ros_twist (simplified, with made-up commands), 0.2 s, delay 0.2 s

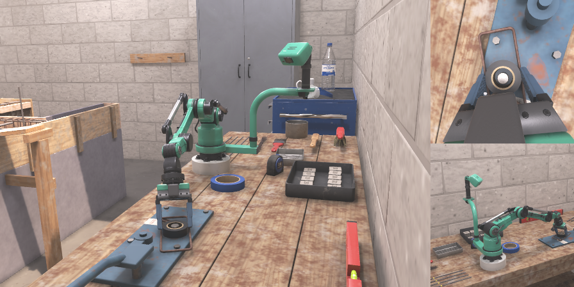R 560 87 39, 46 19 -87, 40 -91 1, 60. Camera 1389 452 446, -93 -29 -23, -29 96 -2

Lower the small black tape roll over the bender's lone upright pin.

twist: {linear: {x: -0.001, y: 0.000, z: -0.001}, angular: {x: 0.00, y: 0.00, z: 0.00}}
gripper: {position: 0.076}
